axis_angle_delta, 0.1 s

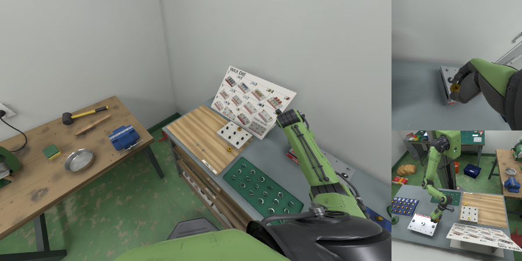R 423 -569 105, -1 -16 -99, -17 -97 16, 21, tips 15 28 124, 24 63 126, 6 63 125, -10 43 56. Base. Camera 125 -13 648, 63 -10 -77, -15 -99 0

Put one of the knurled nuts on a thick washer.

position: 0.0 0.0 0.0; rotation: -0.84 0.51 -0.18 0.2; gripper: 0.6; thumb: 0.2 1.8 -0.5; index: -0.2 -1.0 -0.3; middle: 0.0 -0.8 -0.3; ring: 0.0 0.0 0.0
base: 0.0 0.0 -3.0
